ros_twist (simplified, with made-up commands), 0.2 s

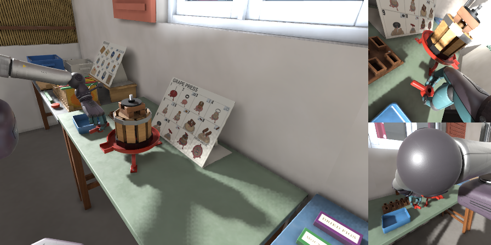R 450 230 58, 0 0 -100, 26 -97 0, 22, tips 15 27 124, 24 64 125, 6 65 125, -10 40 61, -21 39 55. Base. Camera 199 -724 569, 56 69 -46, 79 -61 5

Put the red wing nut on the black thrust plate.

twist: {linear: {x: 0.036, y: -0.024, z: 0.269}, angular: {x: 0.01, y: 0.00, z: 0.40}}
gripper: {position: 0.007}
thumb: {thumb_x: -0.001, thumb_y: 0.016, thumb_z: -0.001}
index: {index_x: 0.000, index_y: -0.007, index_z: -0.001}
middle: {middle_x: 0.001, middle_y: -0.007, middle_z: 0.003}
ring: {ring_x: 0.001, ring_y: -0.001, ring_z: -0.012}
little: {little_x: -0.003, little_y: 0.000, little_z: -0.006}
cmd_vel: {linear: {x: 0.000, y: 0.000}, angular: {z: 0.00}}
